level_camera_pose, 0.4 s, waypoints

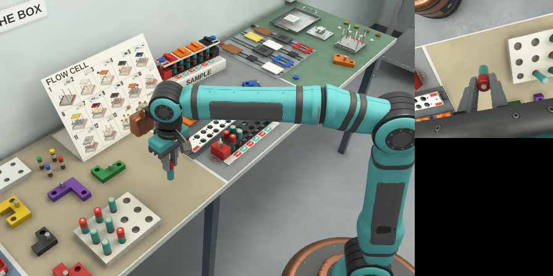R -79 864 821, -1 100 0, -67 -1 -74, 20. Camera 1030, 2 68 73, 100 -3 0
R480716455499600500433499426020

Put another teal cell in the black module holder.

R505716489499600500433500426012
